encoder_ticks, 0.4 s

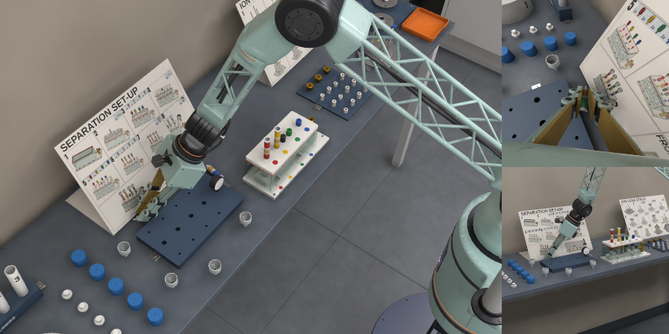R joints -20 52 104 103 21 43, 856 429 33, 30 49 -82, 85 -52 0, 16. Torso joints 160. Camera 30 1064 1492, 37 -50 -78, -80 -60 1
1820,2641,3234,3225,2293,2532,16,160

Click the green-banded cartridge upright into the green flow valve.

1823,2610,3238,3155,2289,2604,11,160
